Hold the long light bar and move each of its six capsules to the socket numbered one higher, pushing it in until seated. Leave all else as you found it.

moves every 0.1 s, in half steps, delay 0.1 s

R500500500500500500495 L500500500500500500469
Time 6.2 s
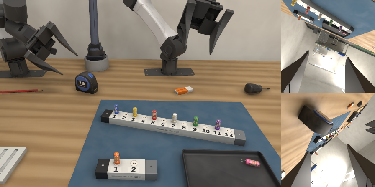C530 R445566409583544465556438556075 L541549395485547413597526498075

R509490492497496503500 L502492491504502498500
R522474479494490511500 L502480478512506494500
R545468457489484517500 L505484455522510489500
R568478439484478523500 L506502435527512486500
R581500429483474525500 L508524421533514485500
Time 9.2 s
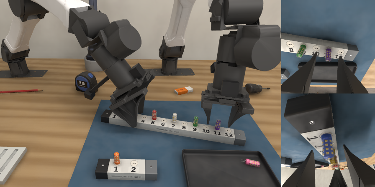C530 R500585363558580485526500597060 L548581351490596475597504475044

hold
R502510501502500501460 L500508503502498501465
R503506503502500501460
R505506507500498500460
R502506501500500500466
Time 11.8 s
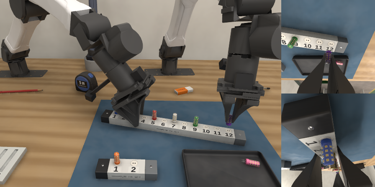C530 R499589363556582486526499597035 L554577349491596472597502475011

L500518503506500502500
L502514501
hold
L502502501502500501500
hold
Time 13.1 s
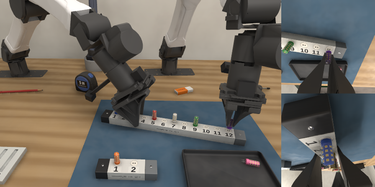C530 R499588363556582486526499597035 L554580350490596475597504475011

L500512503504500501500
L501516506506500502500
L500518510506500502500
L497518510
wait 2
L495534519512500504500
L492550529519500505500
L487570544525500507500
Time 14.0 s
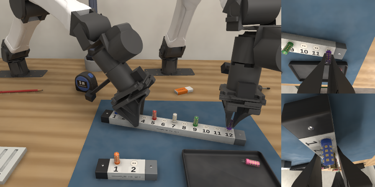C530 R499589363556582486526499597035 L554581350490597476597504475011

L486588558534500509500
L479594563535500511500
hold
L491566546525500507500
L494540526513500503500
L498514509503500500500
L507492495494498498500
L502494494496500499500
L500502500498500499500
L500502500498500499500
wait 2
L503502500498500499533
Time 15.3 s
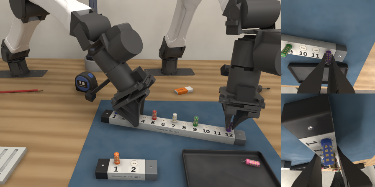C530 R499589363556582486526499597035 L554582350490597476597504475011

hold
hold
hold
L502488501
L502462504
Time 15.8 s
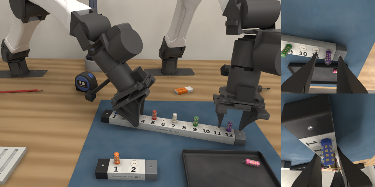C530 R499588363556582486526499597035 L554582350490597476597504475044

L484444510
L455436515
L431458521497498500500
L414492523
L424530521502500501500
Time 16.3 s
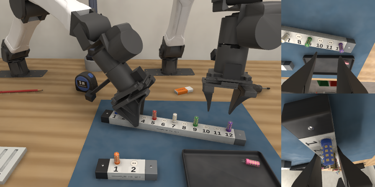C530 R499588363556582486526499597035 L542573354490596475597504476044

L453550511
L480548502500498500500
L491536498
L497526497
hold
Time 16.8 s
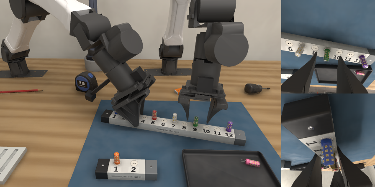C530 R499588363556582486526499597035 L536581355489596475597505476044

L499510502503500500500
hold
L499506502503500500465
hold
hold
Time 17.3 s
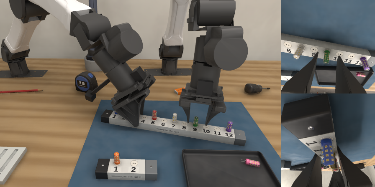C530 R499588363556582486526499597035 L536582355488596476597506476017

L499504502501500498500
L503504500500500497496
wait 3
L503484490494500498500
L502464478488500498500
L501446470481502498500
L508432462477500497500
L517436467481500498500
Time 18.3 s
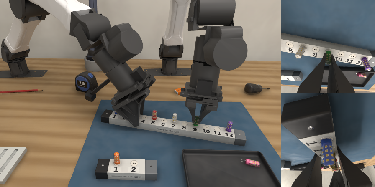C530 R499588363556582486526499597035 L535581355488596475597506476011

L529450474484502497500
L533480488493502499500
L527500499503500500500
L516508500504500501500
L507516501504500501500
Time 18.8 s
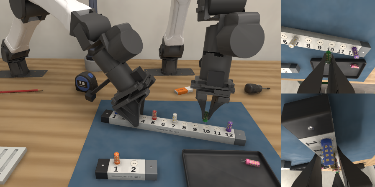C530 R499588363556582486526499597035 L541577352488596473597505476011

L503518503506500502500
L500516503
L500512503504500501500
L502506501
hold
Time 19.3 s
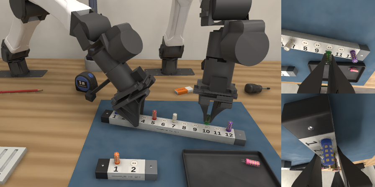C530 R499589363556582486526499597035 L541579353488596476597506476011

hold
L502504501
L504506501
L504508501503500500500
L502508501
L502506501
L504508501
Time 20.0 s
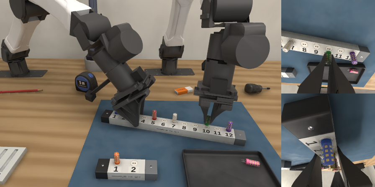C530 R499589363556582486526499597035 L541580353488596477597506476011

L500512503504500501500
L499514507
L499516507507500501500
L501518511
hold
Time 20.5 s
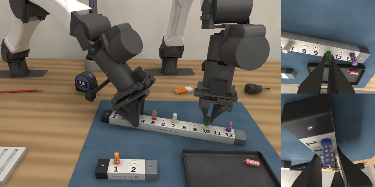C530 R499589363556582486526499597035 L541581353488597478597507476011

L501516511507500501500
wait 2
L499530520512500502500
L497546529516500503500
L493564543523500503500
L490580559530500504500
L493586566533500504500
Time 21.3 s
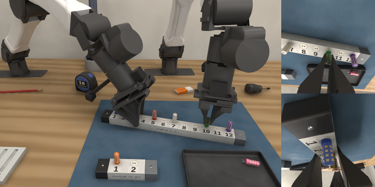C530 R499589363556582486526499597035 L541582353488597478597507476011

L493580566532500505500
L495560550522500505500
L494538529513500503500
L498512509504500501500
L502492494496500499500
L503496497
L500502500499500502500
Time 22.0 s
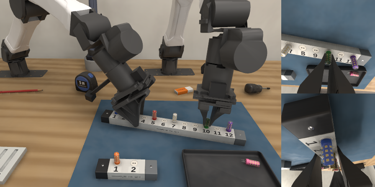C530 R499589363556582486526499597035 L541582353488596476597506475011

L502504501
L500502500500500500500
hold
hold
L500502500500500500533
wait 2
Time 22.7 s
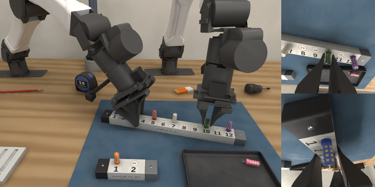C530 R499589363556582486526499597035 L541582353488596475597506475038

hold
L500488503
L501464506
L486444511
L453438516498500496500
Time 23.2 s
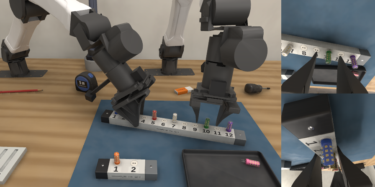C530 R499589363556582486526499597035 L541579354487596477597507476044

L428458522
L411492523500500497500
L424528521501498498500
L454548512503498497500
L480548502
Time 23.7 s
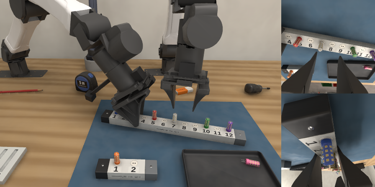C530 R499589363556582486526499597035 L524577359489597476597505476044

L493536496500500497500
L497524497
hold
hold
hold
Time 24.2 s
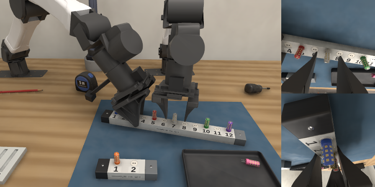C530 R499589363556582486526499597035 L523582358491597476597504476044

L499508502501500498465
hold
hold
hold
hold
hold
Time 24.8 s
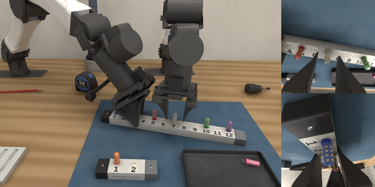C530 R499589363556582486526499597035 L523582358491597476597503476017

hold
L502506501501498498496
hold
L500508503501500498504
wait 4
L500486490496500499500
L499466479487500500500
L500448469482500500500
L502434463477500499500
L514436467480500499500
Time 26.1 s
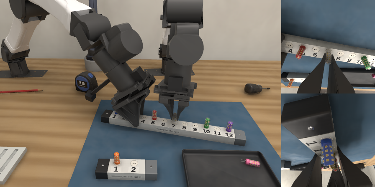C530 R499589363556582486526499597035 L523580358490596475597504477011

L526450475484500500500
L531482487494500501500
L529502503503500500500
L519510502503502500500
L509514502504502501500
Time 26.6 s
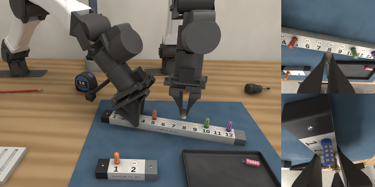C530 R499588363556582486526499597035 L529577356490596473597503476011

L502516501504500501500
L500514503506500499500
L502510501
hold
hold
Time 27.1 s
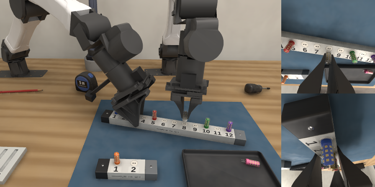C530 R499589363556582486526499597035 L529579357490597476597504476011

L501502498502500501500
hold
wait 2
L503502497500500500500
L503504497
L501506498
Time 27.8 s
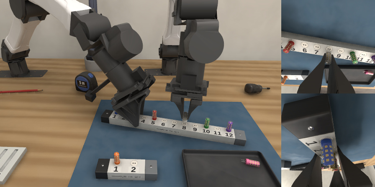C530 R499589363556582486526499597035 L529580357490597477597504476011

L502508501503500500500
L502512504
L504514508504498501500
L504516511507498501500
L501518511
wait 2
L501530521513500500500
L500544531517500501500
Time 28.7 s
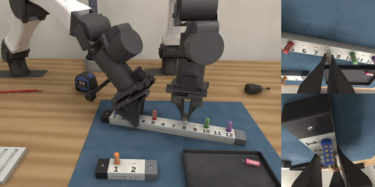C530 R499589363556582486526499597035 L529580357490597477597504476011

L502562548524498502500
R356732589 L498576563533500501500
R365712583541504570500 L498580568536500501500
R375692574539504563500 L501574568534498502500
R391666564535504555500 L500558551524500502500
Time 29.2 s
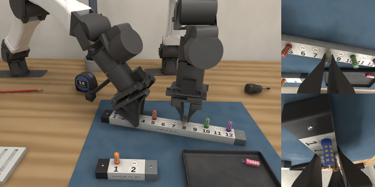C530 R499588363556581486526499597035 L529582357490597477597504476011

R412640557530502545500 L499536530514500501500
R436608543522502536500 L500512510504500501500
R459576528514502524500 L502494494494500501500
R476542511508502512500 L501496496
R491512498502500504500 L502502501498500499500
R499506502499500502500 L502502501500500500500
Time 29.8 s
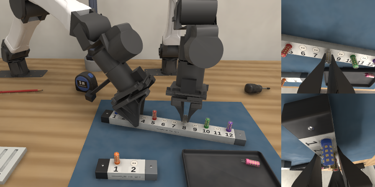C530 R500586363558580485526499597035 L529582357490597476597504476011

L504502501
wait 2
R496508499502500501521 L502502501500500500533
hold
R499506502
hold
R490502500 L499488504
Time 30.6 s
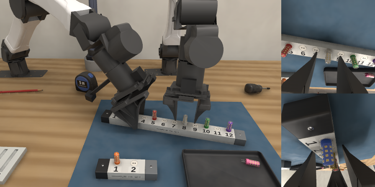C530 R500587363558580485526499597056 L529582357490597476597504476044

R482498503 L495464509
R468494510 L477444515500498500500
R457488511 L445438520
R449486512498500499500 L420458522
R448486510 L415494521500500500500
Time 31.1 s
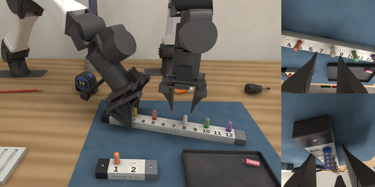C530 R493587365557581486526498597056 L522573361490597476597504477044

R456490510 L435528514
R464500509 L462552505
R478506508 L484554497
R490506502 L494544498
R498502499 L497526500
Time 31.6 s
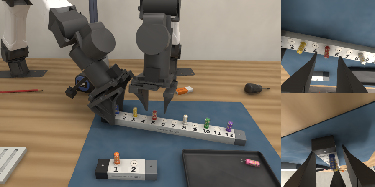C530 R485587367557581485526499596056 L510581362490597476597504477044

L499514502
hold
hold
R500496497498500499460 L500508503503500497465
R500498497498500499460
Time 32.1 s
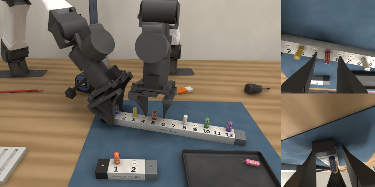C530 R485588367557581485526499597049 L510583362490597476597504477033

R497498495498500499460
R498498499501498498490 L503504500501498498500
R499498502500498500490 L503504500501498498496
R500498500500498500490
hold
L503504500501500498500
hold
hold
L500504500
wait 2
R476536517508500512500
R452574533518502525500
R427604546527502537500
R404632567535502549500 L501500498
R387656578539502557500 L499484489494500501500
R373674583542504563500 L498466477489500501500
R371678583543504564500 L492448468483500502500
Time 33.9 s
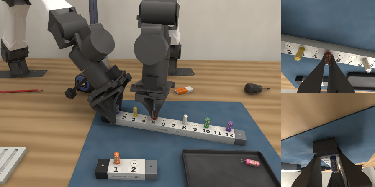C530 R484589367555582485526499596035 L510583362490597477597505477011

R371678586 L498434462477500502500
L511440465479500504500
L522466479487500503500
L533504498503500500500
L532520505508500499500
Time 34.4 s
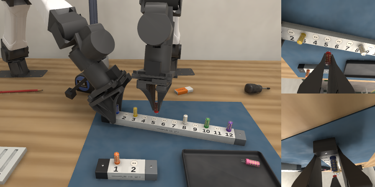C530 R484589367555582485526499596035 L513575359489595471597504477011

L521524506510500498500
L508522506508500499500
L502518507
L501512506506500499500
L502510504
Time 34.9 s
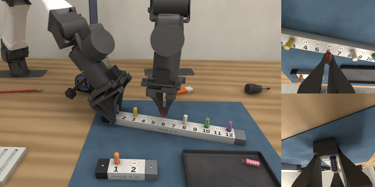C530 R484589367555582486526499596035 L516579360490596475597505477011

hold
hold
hold
L502508501503500500500
L503510503
L503510503503500500500
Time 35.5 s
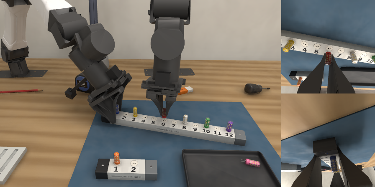C530 R484589367555582486526499596035 L516580360490597477597505477011

L503508503503500500500
L502510504
L501512506504500498500
L502516510507500498500
L506518512508498499500
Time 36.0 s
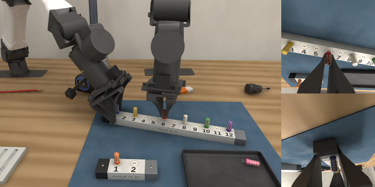C530 R484589367555582486526499596035 L516581360490597478597505477011

hold
L503516513508500499500
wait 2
L502530523513500497500
L505544532517500498500
L509558546525498497500
L506574562533500498500
L508580566534500497500
